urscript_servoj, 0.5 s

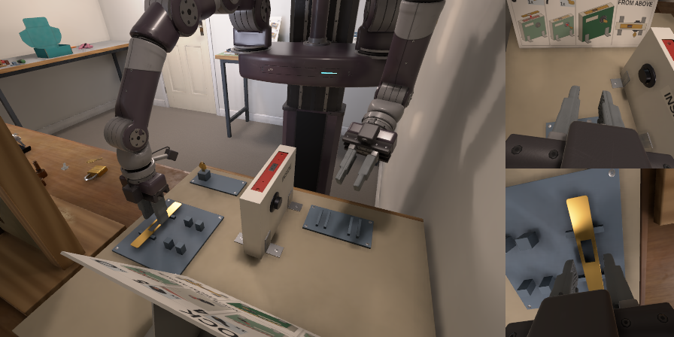R joints 9 72 17 55 1 36 -6, 551 -269 44, 0 1 -100, -7 -100 -1, 36. L joints 10 12 81 93 -28 -60 -3, 428 164 166, 77 -27 -57, -33 -94 0, 27. Torso joints 830. Base. Camera 892 138 491, -77 -31 -56, -36 93 -3
servoj([0.1648, 1.2652, 0.2972, 0.9565, 0.0099, 0.6264, -0.1061]) # right
rq_move(157) # right
servoj([0.1832, 0.2036, 1.4072, 1.6295, -0.4890, -1.0471, -0.0580]) # left
rq_move(181) # left
set_torso([0.830])
set_base([0.000, 0.000, 0.0000])

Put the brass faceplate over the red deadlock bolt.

servoj([0.1623, 1.3208, 0.2932, 0.9176, 0.0042, 0.6053, -0.0991]) # right
set_base([0.000, 0.000, -0.0004])
